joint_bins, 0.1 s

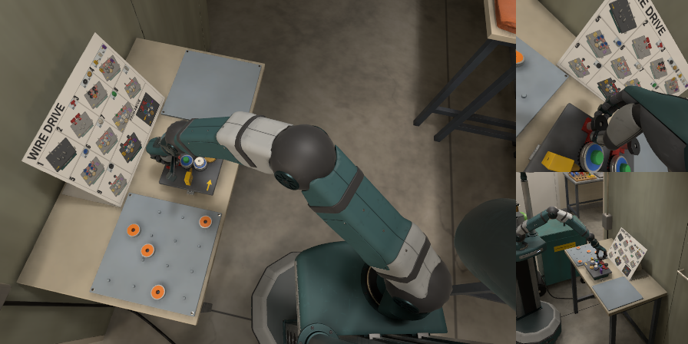R joints -56 51 84 15 -12, 422 544 951, 4 -15 -99, 42 90 -12, 23, tips 12 28 124, 24 65 125, 7 67 125. Torso joints 728. Base. Camera 13 329 1827, 39 -5 -92, -1 -100 5

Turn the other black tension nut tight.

129 128 127 129 136 22 128 128 128 128 128 128 128 128 128 128 128 128 128
